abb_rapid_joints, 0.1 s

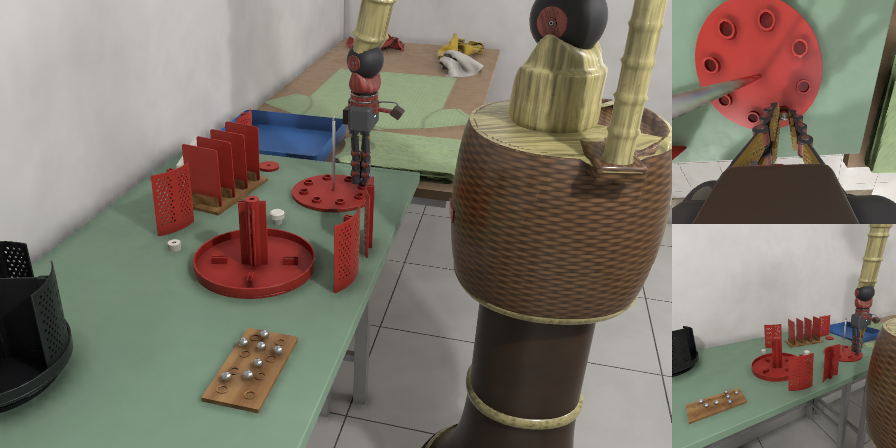R joints 40 26 43 98 0 13 -26, 382 -292 45, 0 0 -100, -25 -97 0, 14. Torso joints 394. Base. Camera 376 1228 699, 4 -89 -46, -100 -5 1
MoveAbsJ [39.8,25.8,43.2,98.0,0.1,13.1,-25.7], vmax, fine, tool0;
g_MoveTo 13.7;
Set_torso [393.9];
Set_base [0.0,0.0,0.0];

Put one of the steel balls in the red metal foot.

MoveAbsJ [39.8,26.3,43.7,97.8,0.0,11.7,-25.1], vmax, fine, tool0;
g_MoveTo 27.9;
Set_base [0.2,-0.3,0.0];
